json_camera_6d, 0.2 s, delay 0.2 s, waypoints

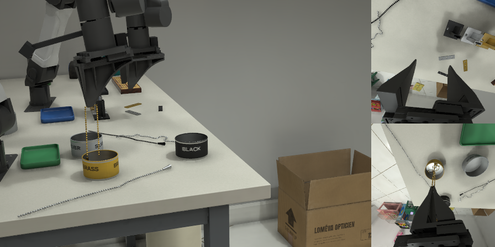R -182 -43 978, 17 96 23, -42 -15 90, 3. L -158 -112 1397, 7 96 28, -33 -24 91, 75. Camera 363, -3 -96 -27
{"right": {"position": [-0.182, -0.043, 0.978], "rotation": [-0.894, 0.249, -0.373, -0.415, -0.146, 0.898], "gripper": 0.003}, "left": {"position": [-0.158, -0.112, 1.397], "rotation": [-0.941, 0.157, -0.300, -0.331, -0.243, 0.912], "gripper": 0.075}}

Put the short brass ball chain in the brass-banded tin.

{"right": {"position": [-0.181, 0.035, 0.999], "rotation": [-0.905, 0.146, -0.400, -0.424, -0.213, 0.880], "gripper": 0.001}, "left": {"position": [-0.158, -0.111, 1.397], "rotation": [-0.943, 0.161, -0.293, -0.325, -0.238, 0.915], "gripper": 0.075}}
